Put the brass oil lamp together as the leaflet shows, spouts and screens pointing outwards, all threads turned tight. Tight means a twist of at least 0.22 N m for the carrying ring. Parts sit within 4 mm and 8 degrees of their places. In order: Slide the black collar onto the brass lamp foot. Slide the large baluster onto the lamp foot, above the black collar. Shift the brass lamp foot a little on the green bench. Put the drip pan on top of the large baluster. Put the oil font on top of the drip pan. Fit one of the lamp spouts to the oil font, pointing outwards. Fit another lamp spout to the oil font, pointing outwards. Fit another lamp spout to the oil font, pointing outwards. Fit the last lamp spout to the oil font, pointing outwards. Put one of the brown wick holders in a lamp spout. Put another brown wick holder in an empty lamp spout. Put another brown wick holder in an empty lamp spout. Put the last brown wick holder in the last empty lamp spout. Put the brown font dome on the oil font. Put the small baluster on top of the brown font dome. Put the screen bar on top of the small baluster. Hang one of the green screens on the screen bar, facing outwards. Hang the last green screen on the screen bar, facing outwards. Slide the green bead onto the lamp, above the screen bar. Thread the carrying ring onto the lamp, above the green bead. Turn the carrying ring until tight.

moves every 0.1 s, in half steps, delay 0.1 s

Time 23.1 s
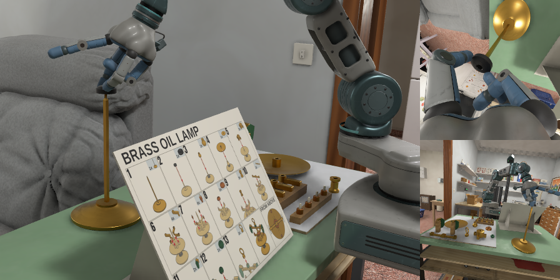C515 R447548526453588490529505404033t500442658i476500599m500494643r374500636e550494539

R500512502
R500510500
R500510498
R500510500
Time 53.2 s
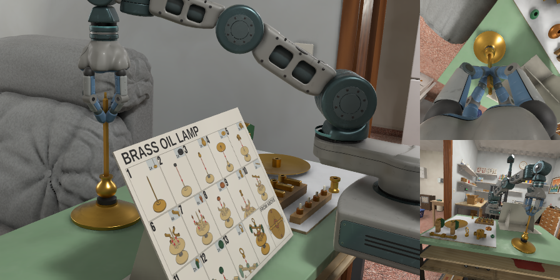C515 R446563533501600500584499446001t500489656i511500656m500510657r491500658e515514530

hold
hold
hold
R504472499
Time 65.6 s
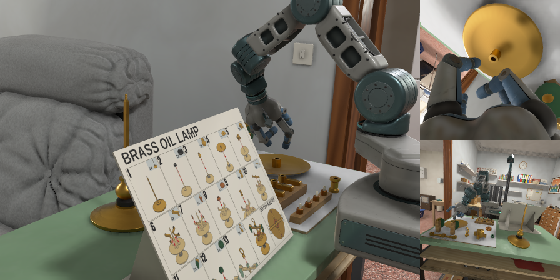C515 R550601632537587534423508564040t500461657i477500618m500520658r401500653e561500571

Ri499500494r486500492
Ri500500494r489500493
Ri500500494r492500494
Ri500500494r493500495
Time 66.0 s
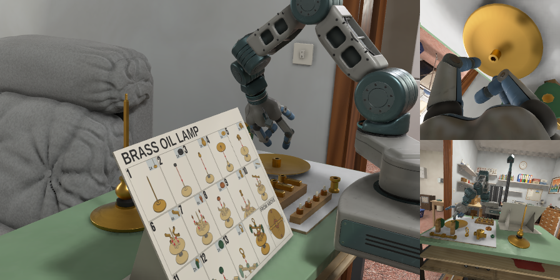C515 R550601632537587534423508564040t500461657i475500610m500520658r386500644e561500571

Ri500500495
Ri501500495r496500497
Ri501500495r496500497
R500502500i501500495r496500497
R502512498r496500497
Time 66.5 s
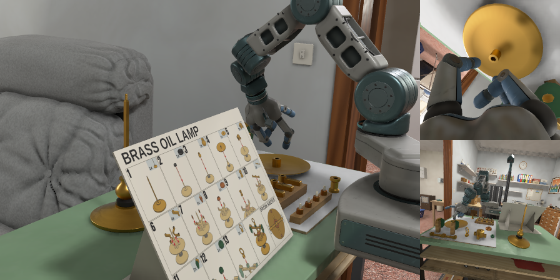C515 R550601632537587534424508564040t500461657i476500601m500520658r378500639e561500571

R504526499r496500497
R504544501
R502554500r499500499
R500546500
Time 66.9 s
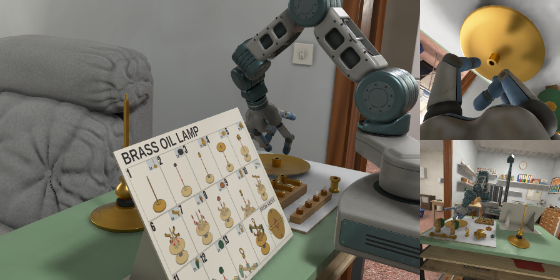C515 R551607632537587534424508564040t500461657i477500598m500520658r374500636e559503573

R500530500
R500514498
hold
R500500500
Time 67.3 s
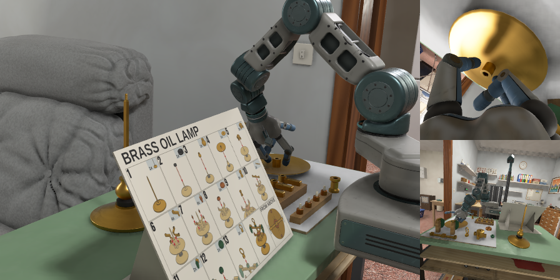C515 R551614632537587534424508564040t500461657i477500598m500520658r374500636e557506575

hold
Rt500508500m500494500
Rm500487494
Rm500487494
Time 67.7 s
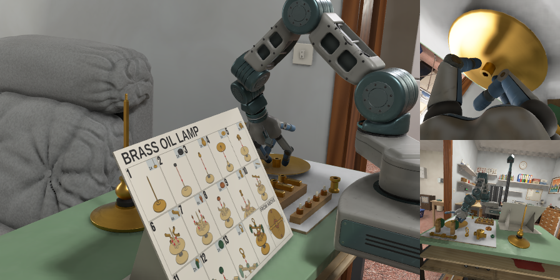C515 R551614632537587534424508564033t500465658i477500598m500517658r374500636e557506575

Rm500487493
Rt500502500m500488493
Rt500503500m500488492
Rt500505499m500488492
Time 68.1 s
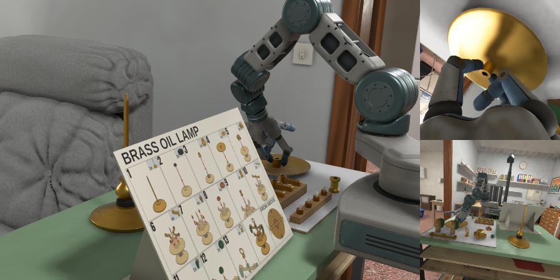C515 R551614632537587534424508564021t500467658i477500598m500507653r374500636e557506575

Rt500507498m500488492
Rt500509497m500488492
Rt500511496
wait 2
R500486500
R498470500
R498446498500498500500
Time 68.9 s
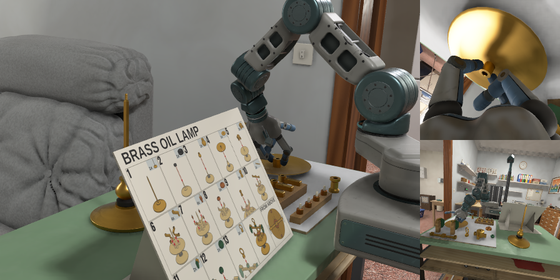C515 R551613632537587534424508564019t500468658i477500598m500506652r374500636e557506575

R495424493500492500500
R487404485500482500500
R479390475500472500500
R470388462500458500500
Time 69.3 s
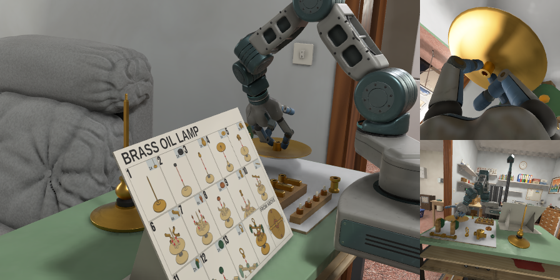C515 R549598631534587536419507558019t500468658i477500598m500506652r374500636e563497569

R462394450500446498500
R452402440500436498500
R443412434500432498500
R436422428498430498500
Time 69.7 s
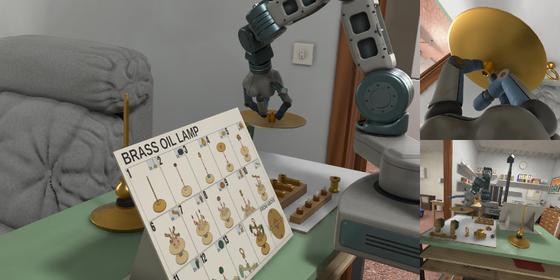C515 R541575621517586547403507523019t500468658i477500598m500506652r374500636e577485554

R433430423498428498500e567486468
R430438420500428500500
R428444418498430500500
R423452415498428500500
